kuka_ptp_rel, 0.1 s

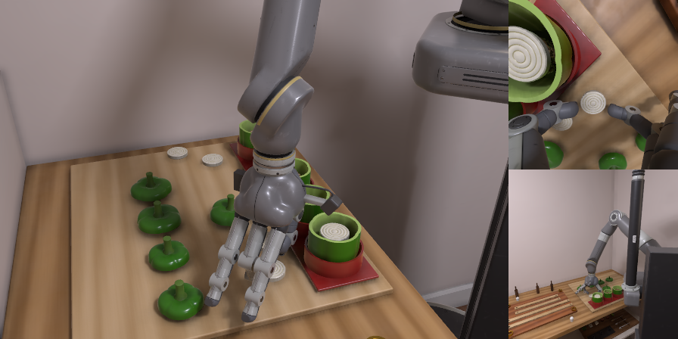R joints -45 51 18 111 -44 27 -1, 301 436 33, 0 2 -100, 9 100 2, 46, tips 0 -36 158, 30 124 157, 0 33 160, -30 124 157. Torso joints 912. Base. Camera 62 1021 569, 36 -79 -50, -91 -41 -1

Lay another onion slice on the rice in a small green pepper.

PTP_REL {A1 -0.26, A2 0.60, A3 -0.34, A4 -0.26, A5 -0.12, A6 -0.46, A7 0.34}
GRIP(46.2)
